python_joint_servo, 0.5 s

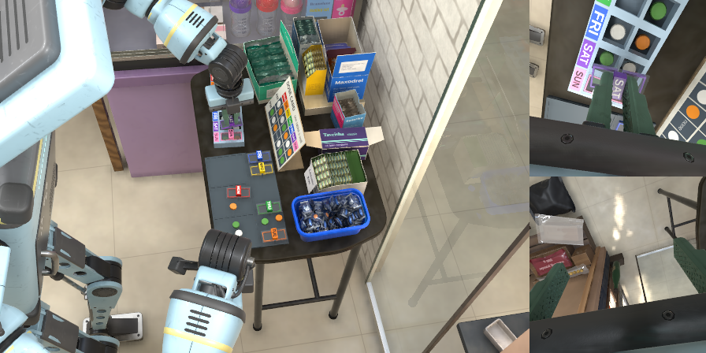R joints 74 39 -67 116 70 -102 70, 400 -164 949, 0 0 -100, 0 100 0, 110. L joints 62 60 -79 91 68 -65 -45, 419 399 760, 1 0 -100, 98 20 1, 12. Torso joints 490. Base. Camera 415 -580 2066, 5 52 -85, 100 -6 2
right.servo_j([1.283, 0.677, -1.168, 2.026, 1.219, -1.787, 1.227])
right.gripper.move(0.110)
left.servo_j([1.088, 1.048, -1.382, 1.580, 1.184, -1.129, -0.783])
left.gripper.move(0.012)
torso.move(0.490)
base.move(0.000, 0.000, 0.000)

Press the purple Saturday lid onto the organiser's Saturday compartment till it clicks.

left.servo_j([1.095, 1.052, -1.391, 1.567, 1.194, -1.122, -0.972])
left.gripper.move(0.009)
